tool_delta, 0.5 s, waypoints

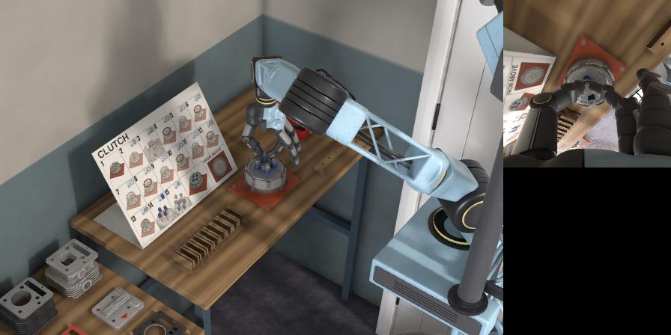R 50 1374 1697, 0 100 0, 99 0 -14, 7, tips 0 -17 176, 30 94 177, 0 14 177, -30 94 176. Base. Camera 1486, 1 65 76, 100 -1 0

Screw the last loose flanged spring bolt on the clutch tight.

R500500495500500471504t500498500i500500500m500502501r500500500 B500500500
